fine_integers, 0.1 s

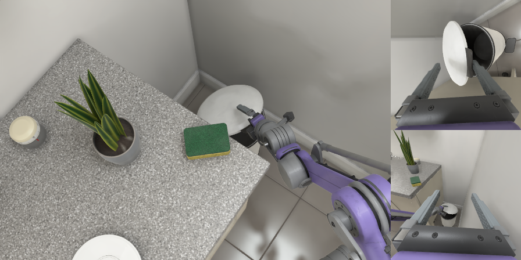R 446 -127 1100, 76 55 -34, 59 -81 0, 80. L 657 127 503, 65 0 -76, -75 -14 -65, 80. Camera 273 413 1665, 35 -10 -93, -47 -88 -9
44604,-12657,109979,-22014,-7187,-15504,8000,65665,12738,50286,-19445,16996,-7273,8000

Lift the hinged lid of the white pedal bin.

44605,-12656,109980,-22019,-7187,-15500,8000,68629,13306,54838,-19023,16651,-7733,8000
